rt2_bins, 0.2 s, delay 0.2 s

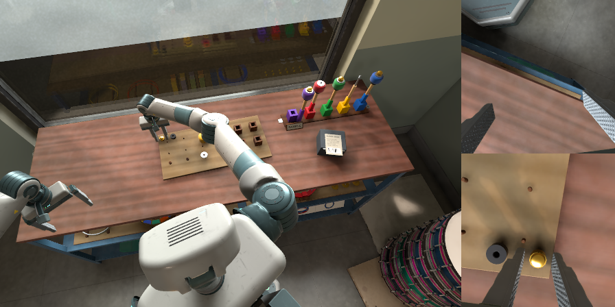R 779 -232 26, 0 0 -100, 48 87 0, 40. L 570 235 253, 0 0 -100, 0 100 0, 128. Base. Camera -17 -4 1176, 37 -32 -87, -67 -74 -1

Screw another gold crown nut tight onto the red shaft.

0 128 128 128 128 128 128 255 128 128 128 128 128 128 0 128 128 128
